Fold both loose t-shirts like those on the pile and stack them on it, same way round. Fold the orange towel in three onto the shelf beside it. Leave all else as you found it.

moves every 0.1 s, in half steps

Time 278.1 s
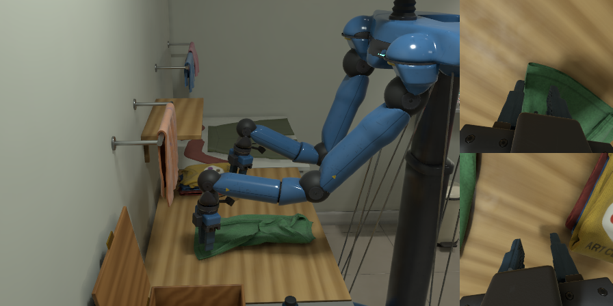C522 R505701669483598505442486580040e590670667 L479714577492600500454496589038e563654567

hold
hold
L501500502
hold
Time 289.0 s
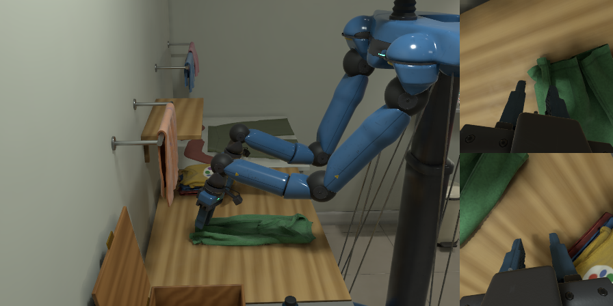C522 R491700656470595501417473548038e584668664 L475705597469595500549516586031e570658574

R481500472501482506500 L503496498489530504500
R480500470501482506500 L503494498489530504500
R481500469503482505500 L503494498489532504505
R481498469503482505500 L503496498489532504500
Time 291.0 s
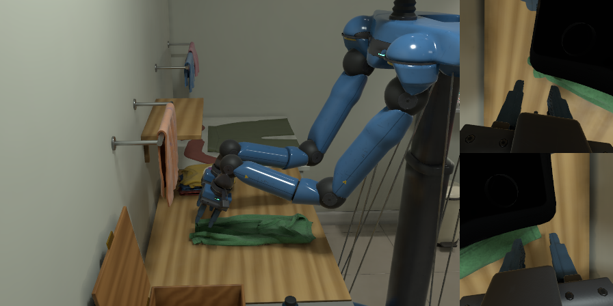C522 R476703624460591494409460497038e574663653 L477703596459591504591541503037e577662572

hold
L500500500
L500500500500500500497
hold
hold
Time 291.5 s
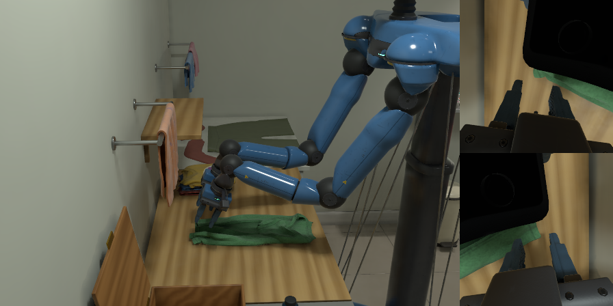C522 R476702624460591494409459497038e574663653 L477703596459591504591541502041e577662572

hold
hold
hold
hold
R500504500 L502504499
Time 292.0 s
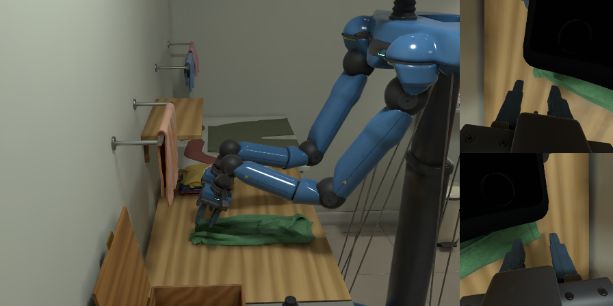C522 R476702624460591494409459497038e574663653 L477703596459591504591541502038e577662572

R500518500e501518502 L502516499e500518500
R502532499e501536502 L500532500e498536501
R502540499e501544502 L500540500e498544501
R500536500e500542500 L500538500e498540501
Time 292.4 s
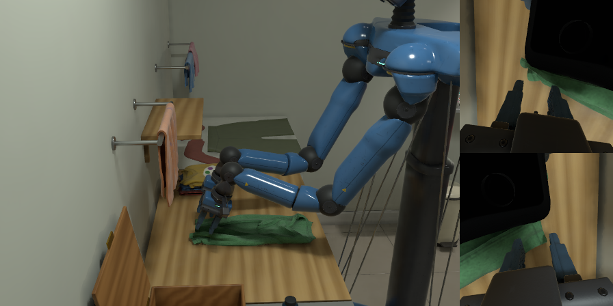C522 R476710624460591494409459497038e574669653 L477710596459591504591541502038e577669572

R500528500e500530500 L500528500e498530501
hold
hold
hold
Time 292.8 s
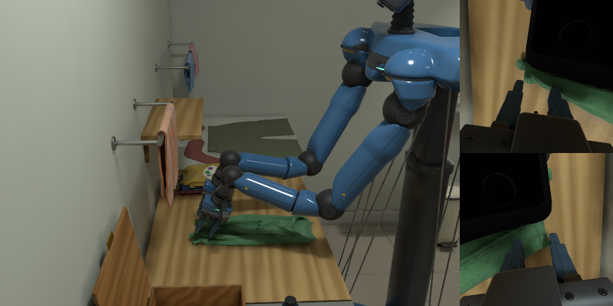C522 R476712624460591494409459497038e574673653 L477712596459591504591541502038e577673572

hold
hold
R495502503500500496506 L497502502500500496508
R490502506499500491500 L490502503499500491500
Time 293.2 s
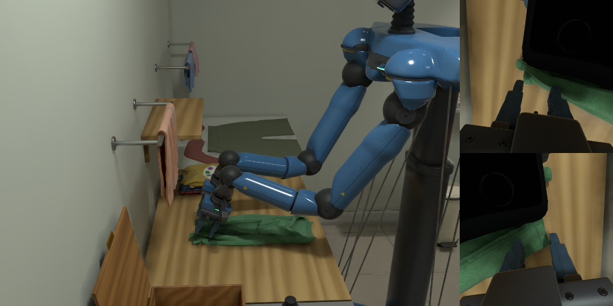C522 R475713624462592494408461497039e573672653 L476713596461592504592539502038e576672572

R485504507499500487500 L487504506499500487500
R485508507500500484500 L485506507501500483500
R484508508500500481500 L484508505502500480500
R485510507501500478500 L484510505499500479500
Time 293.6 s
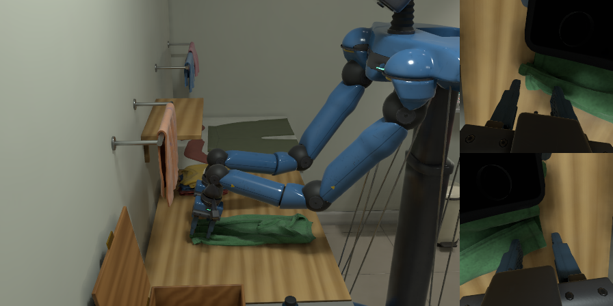C522 R472714626474596494404474497044e565667652 L473714597474596504597526502046e567666574

R487512506500500477500 L489512504500500477500
R491514505500500477500 L490514503500500477500
R495516503501500478500 L494516501501500478500
R497518502501500478500 L498518501501500478500
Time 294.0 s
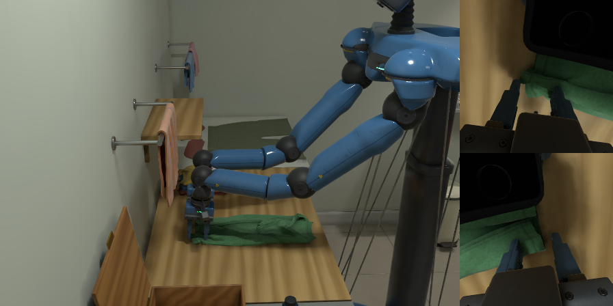C522 R470718627491599494400491497044e554658651 L471718598491599505600509502046e555655576

R497518499499498479500 L499518498500500481500
R499516498501498483500 L500518500500500484500
R502516499501500486500 L501516502501500486500
R504514500501500490500 L503512501500500488500
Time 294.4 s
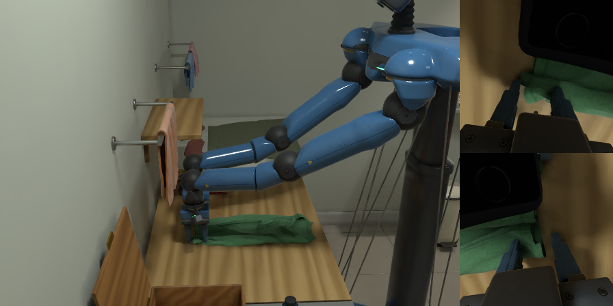C522 R470722627504600494400504497044e544646649 L471721598504600505600496502046e545642577

R503506501500500496500 L503510498
R503504501499500498494 L502508499499500498492
R504506500 L504508500500500500500
R507506500501500497488 L509508499500500500490
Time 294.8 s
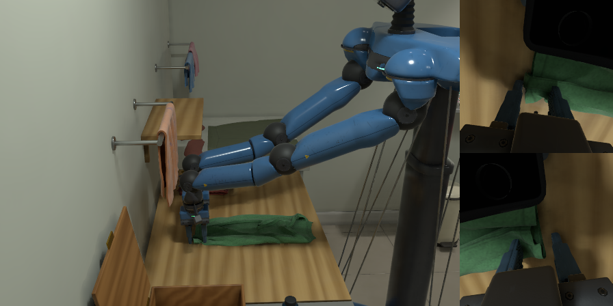C522 R470722627506600494400505496044e542644649 L471722598506600505600494502039e541637578

R507504500 L509508499500500500492
R507504500499500498481 L509508499498500501490
R507504500500500500500 L509508499
R507504500500500500493 L507508500500498500492
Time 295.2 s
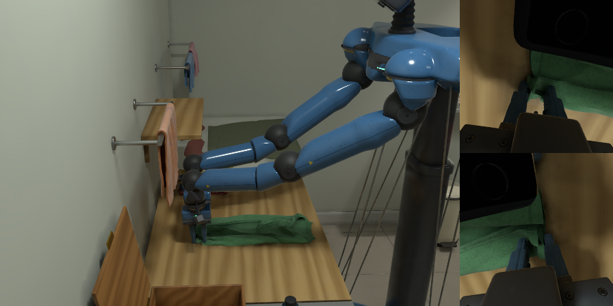C522 R472722627507600494400507496025e543645649 L473721598505600505600495502026e545642577

R507504500 L510508501
R507504500500500500493 L509508499498500501493
R510504501 L511508498
R507504500500500500496 L511508498500500500494
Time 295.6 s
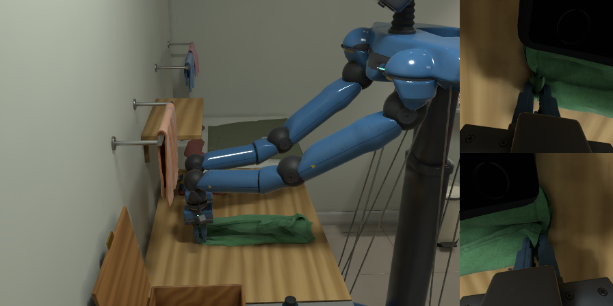C522 R474722627507600494400507496007e545649649 L475721598505600505600495503008e547646577

R507504500 L512508500
R507504500 L512508500
R507504500500500500495
R507504500 L507508500
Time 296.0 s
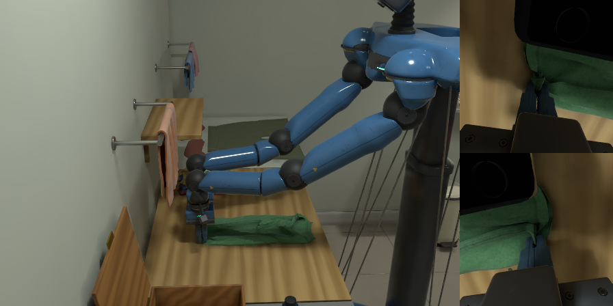C522 R475722627507600494400507496003e547651650 L476721598505600505600495503007e549649576

L507508500
hold
hold
hold
R511496503501500506500 L513500499499500505500
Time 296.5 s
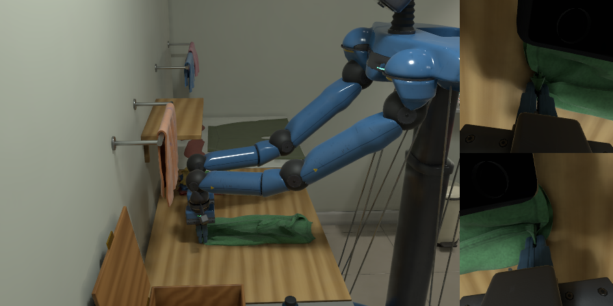C522 R475722627507600494400507496003e547651650 L476721598505600505600495503007e550649576

R519486505501502513500 L522490498497500511500
R527478507500502516500 L528480497499500514500
R532472506499500517500 L531472498499500517500
R532470506500500519500 L534470498500498519500
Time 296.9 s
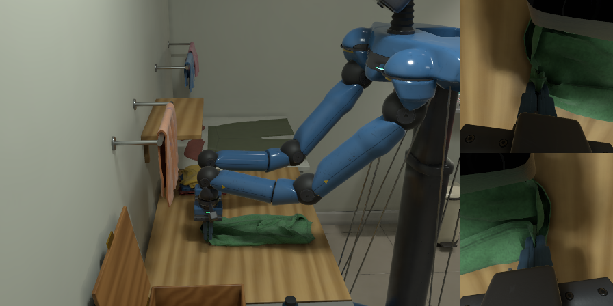C522 R480717628496600494400496497003e560663652 L481717598494600505600505503006e562662575

R533468508501502521500 L534468498500498519500
R533464508501502521500 L535466495499500517500
R537462508499502517500 L537464496499500517500
R540460509499500514500 L540462497499498514500
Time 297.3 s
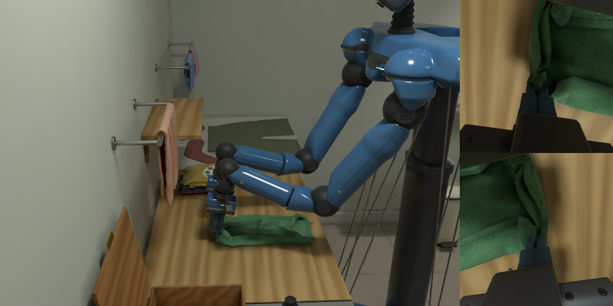C522 R487710630481598494402481498003e573672655 L488710597481598504598519504006e574671573

R541460510499500514500 L543460498499498514500
R542458507499502514500 L546458498499500514500
R544456506499502514500 L546456498498500513500
R545456505499500514500 L546456498498500513500
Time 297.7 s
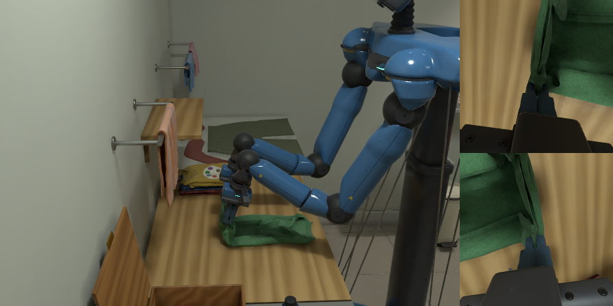C522 R495702631472596493404472499003e583678657 L497702597471596504596529504006e585676571

R546456503499500514500 L545456501499500514500
R548454502500502516500 L548454502499498514500
R548454502500502516500 L548454502500498516500
R550456502500500516500 L550456502500500516500
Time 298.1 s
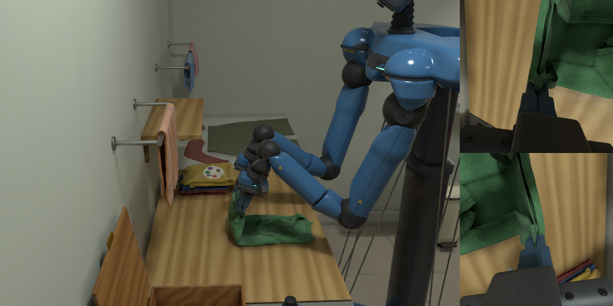C522 R507690632459591493409459500003e594681659 L508690597459591503591541505006e595680570

R550458502499500514500 L550458502499500514500
R549466501501500509500 L549466501
R548478502 L548478502499500503500
R546496503500500500500 L546496503500500500500
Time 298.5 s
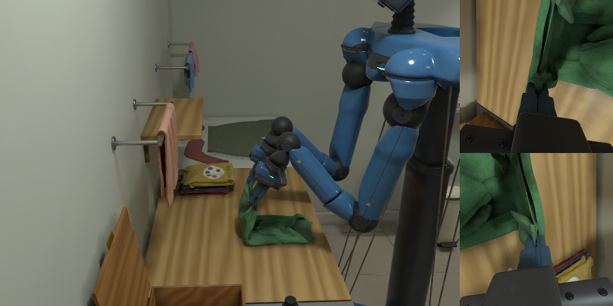C522 R518683632453588494412453499003e602683661 L519683597452588503588548505006e602682568

R546514503499500498500 L546514503
R545528501501500497500 L547528500501500497500
R547534500501500497500 L547534500500500496500
R545538501499500498500 L545538501
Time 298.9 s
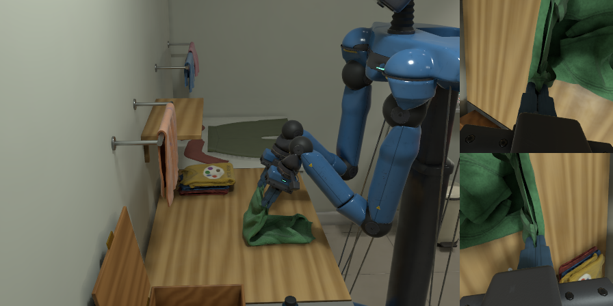C522 R529688633454589494411454500003e612684666 L530688598454589503589546505006e612684564

R543540502499500498500 L543540502501500497500
R543542502500500496500 L543542502
R543540502 L543540502500500496500
R540540501500500496500 L540540501500500493500
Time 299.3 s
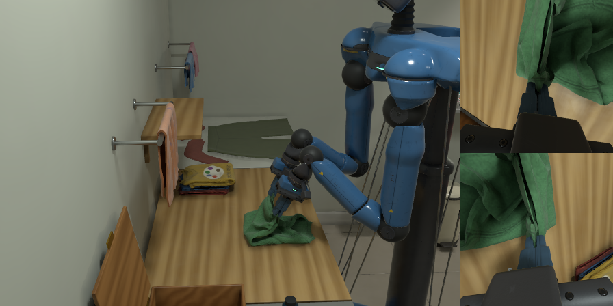C522 R538697633456590494410456500003e624683672 L539697598456590503590544505006e622684557

R539538500500500493500 L539538500500500493500
R538538501500500493500 L538536501500502493500
R536536502500498493500 L536536502500502493500
R536534502500498493500 L535534500500500493500
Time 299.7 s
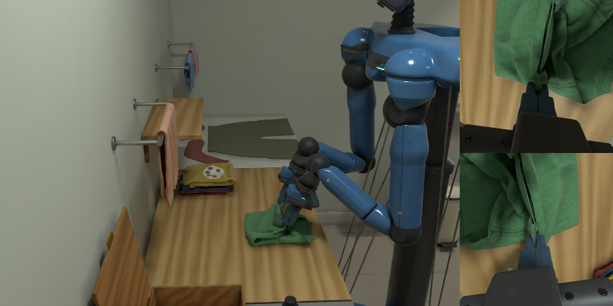C522 R547706634461592494408461499003e631682678 L548705598461592503592539504006e629683552

R533530501500500493500 L533532501500500493500
R531530500499500494500 L532530502500500493500
R529530501499500494500 L529528501501500495500
R526526501500500496500 L528526500501500495500
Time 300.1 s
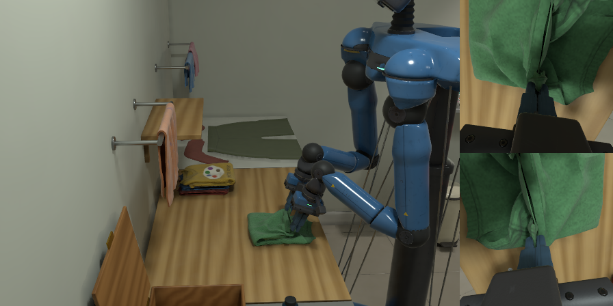C522 R553712634465593493406465499003e636680682 L554711599465594503594535505006e633682548

R526524501501500495500 L526524501500500496500
R523522500 L523522500500502496500
R520518502500500496500 L519518500500500496500
R513510502 L512512500
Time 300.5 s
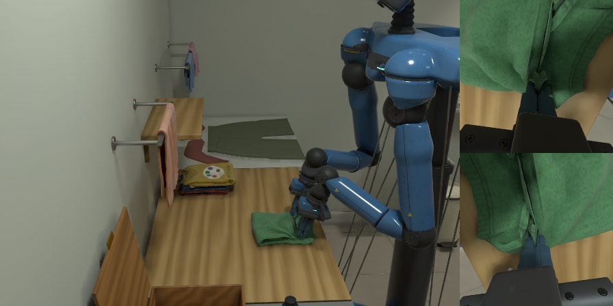C522 R559717634469595494405469499003e639679685 L560717599468595503595532504006e635681544

hold
hold
hold
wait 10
R500500500501500497515 L502500499501500497500
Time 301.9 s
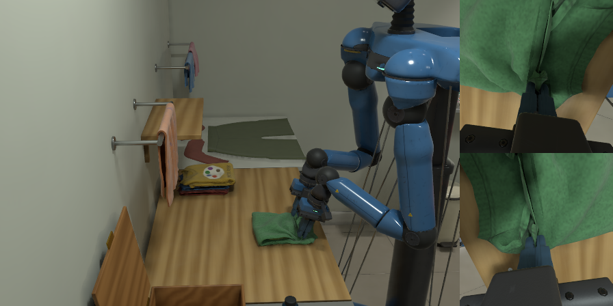C522 R559718634469595494405469499003e639679686 L560718599469595503595531504006e636681544

R504500500501498490506 L504500500501502490503
R507500500501498483513 L507502500500502481511
R509500499501498478500 L510504501500500477500
R509500499499500475515 L510502501500500477517
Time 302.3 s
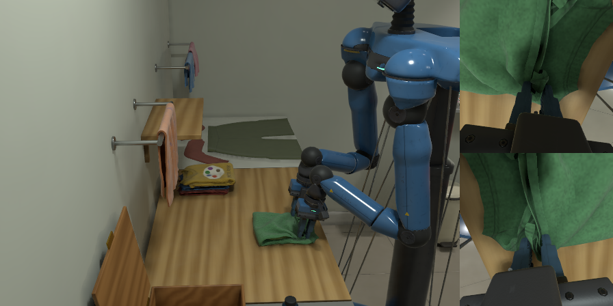C522 R561718634480598494402480498017e636680682 L562718599480598504598520504017e633682548

R509500499500500477500 L509500499500502477500
R509500499501498478500 L507500500501502478500
L505500501502500487500
R503500501500500496500 L503500501500500496500
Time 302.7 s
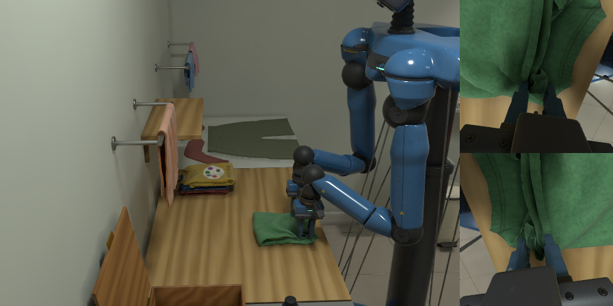C522 R562718634494600494400494497025e631682677 L563718599495600505600505503024e629683552

R508500502 L507500500
R514500501 L514500501
R519500500 L519500500
R519500500 L519500500
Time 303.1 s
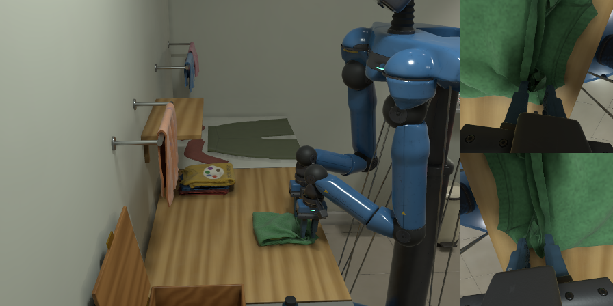C522 R565718634495600494400495497025e633681678 L566718599495600504600505503024e631683551

R519500500 L519500500
R521502499 L521502499
R519502500 L519502500
R517496501 L517496501
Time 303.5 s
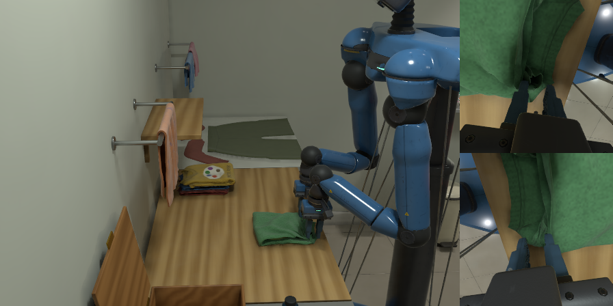C522 R569718634495600494400495497025e636680681 L571718599495600505600505503024e633682548

R512482500501500502500 L512480500499500503500
R505468501500500504500 L507466500500500504500
R503460501500500507500 L504460500501500506500
R504462500500500507500 L503462501500498507500
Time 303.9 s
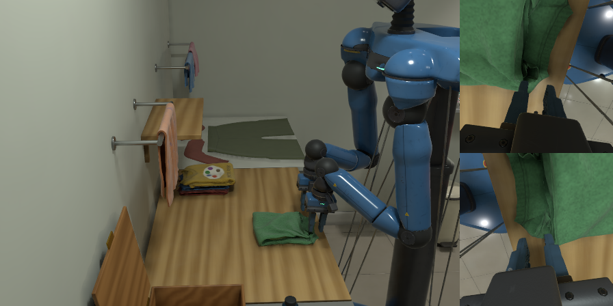C522 R571711634491599494400491497025e636680683 L572711599490599505600509503024e633682547

R504478500 L503476501
hold
hold
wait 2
R500498500 L500498500
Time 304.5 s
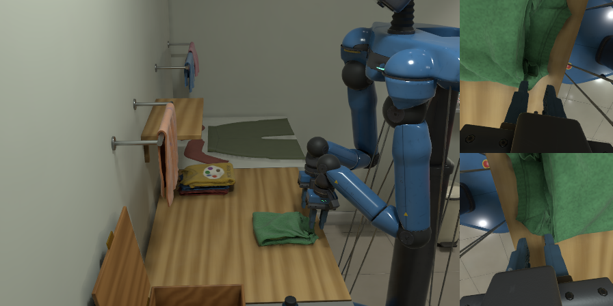C522 R571709634490599494401490497025e636680684 L572709599489599504599510504024e633682547

R500488500e499490498 L500488500e500490500
R500474500e500476500 L500474500e500476500
R500466500e500464500 L500466500e500464500
R500468500e500466500 L500468500e502466499
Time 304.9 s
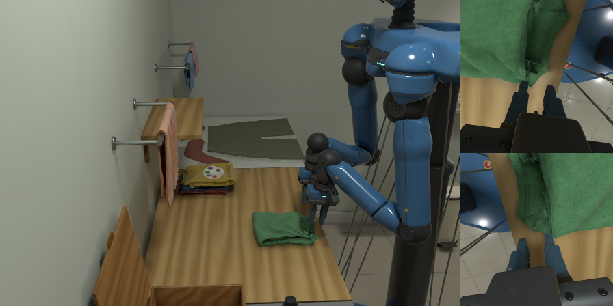C522 R571704634490599494401490497025e636675683 L572704599489599504599510504024e633677547

R500480500e500478500 L500480500e502478499
hold
hold
hold
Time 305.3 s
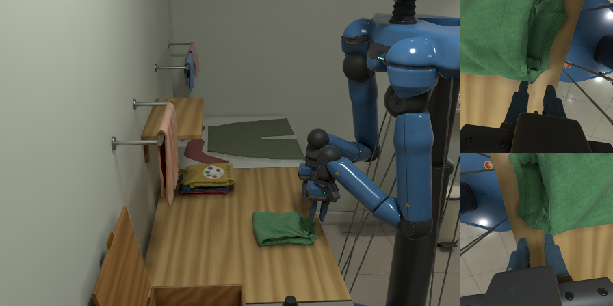C522 R571702634490599494401490497025e636673683 L572702599489599504599510504024e633675547

hold
R480498498501500502523 L479500501501502502523
R456500496500500504500 L456500501499502503500
R436502494 L437502500500500504500
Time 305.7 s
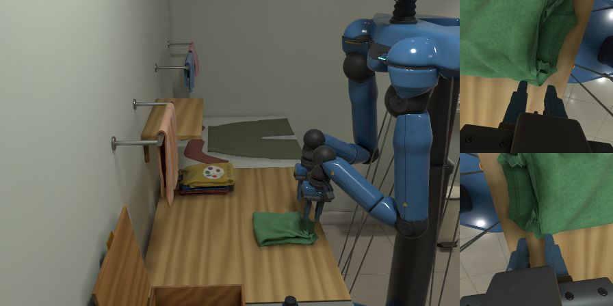C522 R565702634488599494401488497026e634674680 L566702599488599505599512503034e631675550

R423504493500500504500 L424504502500500504500
R416506492 L415506502500500504500
R411508493500502504500 L409510504
R409514492502502499500 L409516504499502498500
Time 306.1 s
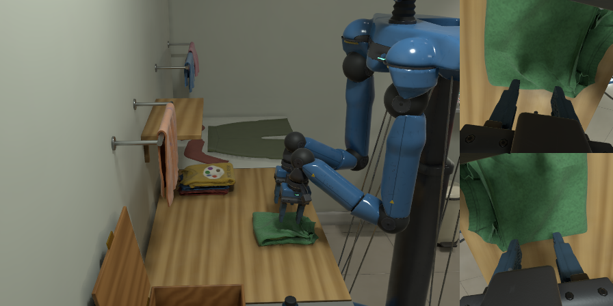C522 R546704632486599494401486498048e622676671 L547704600486599505599514503047e621677559

R411520493500500493500 L413520503500502493500
R419524493499500491500 L419524502499500491500
R429526491500500493500 L427526502500500493500
R443522495501500495500 L441522503501500495500
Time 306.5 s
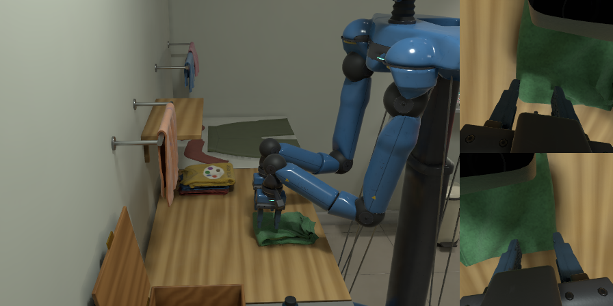C522 R529710630493600495400493498048e605676663 L529710600493600505600507502047e605675566

R457518495500500496500 L457518502500500496500
R477510497 L479510501
R495502499500500500500
hold
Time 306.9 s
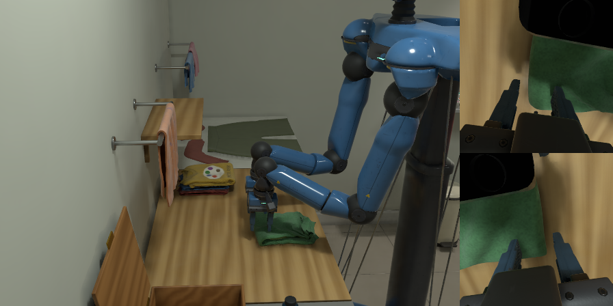C522 R524711630495600495400495498048e599675661 L525712600495600505600505502047e600674568

hold
hold
hold
R500506500500500496500 L500506500500500496500
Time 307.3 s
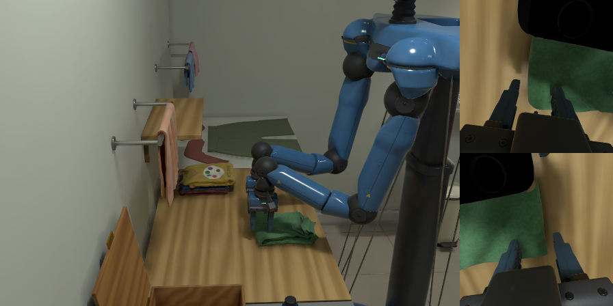C522 R524712630495600495400495498048e599675661 L525712600495600505600505502047e600674568

R502514499499500491500 L501514502499500491500
R502522499500500488500 L501522502502500487500
R501526502501498486500 L503526501501500486500
R500528500501498486500 L502528499501500486500
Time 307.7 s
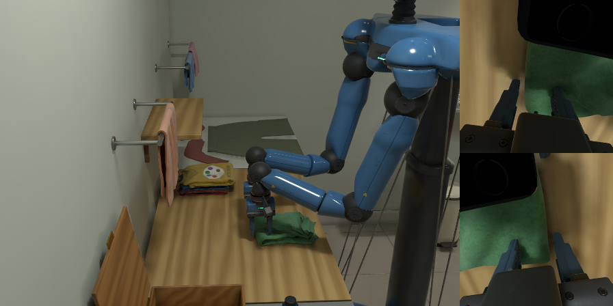C522 R525717630505600495400505497048e596674660 L526717601505600505600495502047e597673568

R502528499501500486500 L503526501501500486500
R502522499502500487500 L503522501500500488500
R501516502501500490500 L503518501501500490500
hold
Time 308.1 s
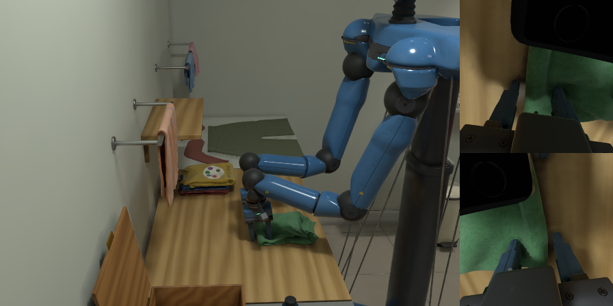C522 R525721630514599496401514497048e592673659 L526721601514599506599486502047e593672569

R502502499499500498493 L500502500499500498494
R504502500 L504502500
R507502500500500500487 L507500500500500500487
R507500500 L507500500
